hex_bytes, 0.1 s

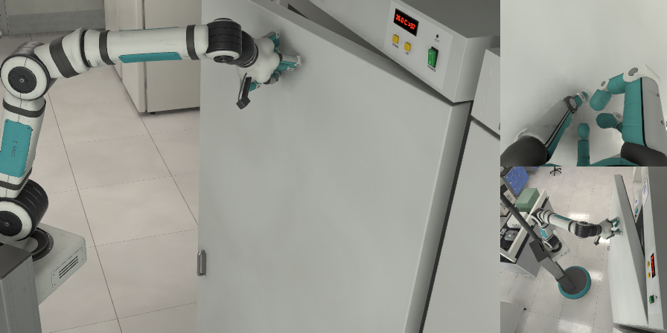R 90 617 1505, 47 53 71, -36 -61 70, 20, tips 0 -1 147, 26 -9 108, 16 22 108, -16 22 108, -24 -9 107. Camera 2373, 2 50 87, 100 -5 0

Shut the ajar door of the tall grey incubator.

7867F8890800800800DF4800800800800800800800800800800800800800800800
